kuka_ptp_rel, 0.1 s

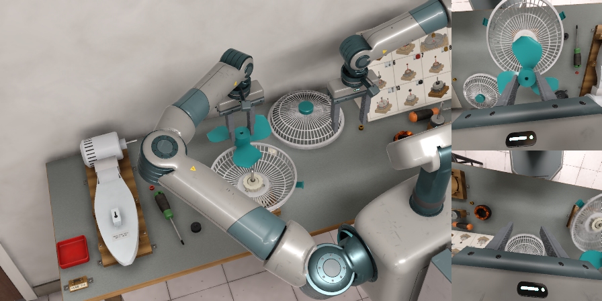R joints 127 33 -113 121 -63 74 -90, 477 -132 227, 0 0 -100, 20 98 0, 75. L joints 114 31 -103 98 -71 87 -123, 607 145 231, 1 0 -100, 12 99 0, 47. Torso joints 629. Base. Camera -420 647 1502, 60 -26 -76, -48 -87 -8

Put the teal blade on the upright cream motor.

L: PTP_REL {A1 0.97, A2 1.52, A3 0.03, A4 3.75, A5 0.49, A6 -0.36, A7 2.11}
L: GRIP(36.6)
